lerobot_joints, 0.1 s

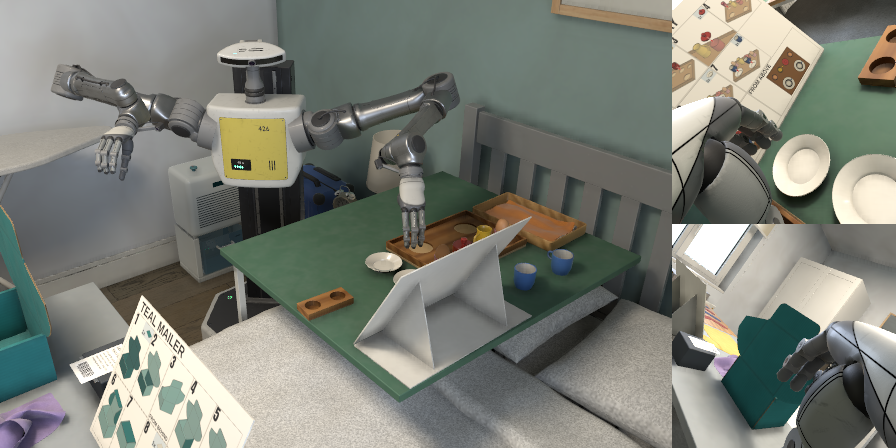R joints 144 109 -117 144 -128 61 -102, 497 -303 262, 58 -1 -81, 81 -2 58, 69, tips 12 8 134, 25 94 136, 7 93 135, -11 94 131. L joints 61 113 -69 130 70 -47 56, 520 502 117, 0 1 -100, -99 -14 0, 104, tips 7 21 128, 24 -118 132, 7 -119 132, -11 -119 128. Torso joints 554. Base. Camera 2108 469 978, -88 -9 -47, -10 100 -1
{"right_j1.pos": 143.9, "right_j2.pos": 108.5, "right_j3.pos": -117.4, "right_j4.pos": 143.9, "right_j5.pos": -128.2, "right_j6.pos": 60.9, "right_j7.pos": -101.8, "right_grip.pos": 67, "right_thumb_x.pos": 11.6, "right_thumb_y.pos": 8.2, "right_thumb_z.pos": 134.0, "right_index_x.pos": 24.8, "right_index_y.pos": 93.9, "right_index_z.pos": 135.6, "right_middle_x.pos": 6.6, "right_middle_y.pos": 93.4, "right_middle_z.pos": 135.5, "right_ring_x.pos": -11.3, "right_ring_y.pos": 94.1, "right_ring_z.pos": 131.4, "left_j1.pos": 60.7, "left_j2.pos": 113.3, "left_j3.pos": -68.6, "left_j4.pos": 130.0, "left_j5.pos": 70.4, "left_j6.pos": -47.2, "left_j7.pos": 55.6, "left_grip.pos": 100, "left_thumb_x.pos": 7.5, "left_thumb_y.pos": 21.0, "left_thumb_z.pos": 127.8, "left_index_x.pos": 24.3, "left_index_y.pos": -118.3, "left_index_z.pos": 131.7, "left_middle_x.pos": 6.7, "left_middle_y.pos": -118.8, "left_middle_z.pos": 131.9, "left_ring_x.pos": -11.0, "left_ring_y.pos": -119.3, "left_ring_z.pos": 127.7, "t1.pos": 554.4, "forward.pos": 0.0, "left.pos": 0.0, "turn_left.pos": 0.0}

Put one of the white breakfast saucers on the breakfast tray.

{"right_j1.pos": 143.9, "right_j2.pos": 108.6, "right_j3.pos": -117.4, "right_j4.pos": 143.9, "right_j5.pos": -128.2, "right_j6.pos": 60.9, "right_j7.pos": -101.8, "right_grip.pos": 67, "right_thumb_x.pos": 12.1, "right_thumb_y.pos": 8.5, "right_thumb_z.pos": 134.5, "right_index_x.pos": 24.8, "right_index_y.pos": 94.1, "right_index_z.pos": 135.6, "right_middle_x.pos": 6.6, "right_middle_y.pos": 93.6, "right_middle_z.pos": 135.5, "right_ring_x.pos": -11.3, "right_ring_y.pos": 93.9, "right_ring_z.pos": 131.4, "left_j1.pos": 59.8, "left_j2.pos": 112.4, "left_j3.pos": -68.8, "left_j4.pos": 132.1, "left_j5.pos": 69.5, "left_j6.pos": -44.4, "left_j7.pos": 53.0, "left_grip.pos": 100, "left_thumb_x.pos": 7.6, "left_thumb_y.pos": 14.8, "left_thumb_z.pos": 129.0, "left_index_x.pos": 24.4, "left_index_y.pos": -116.0, "left_index_z.pos": 132.6, "left_middle_x.pos": 6.8, "left_middle_y.pos": -117.6, "left_middle_z.pos": 132.3, "left_ring_x.pos": -11.1, "left_ring_y.pos": -118.8, "left_ring_z.pos": 127.6, "t1.pos": 554.4, "forward.pos": 0.0, "left.pos": 0.0, "turn_left.pos": 0.0}
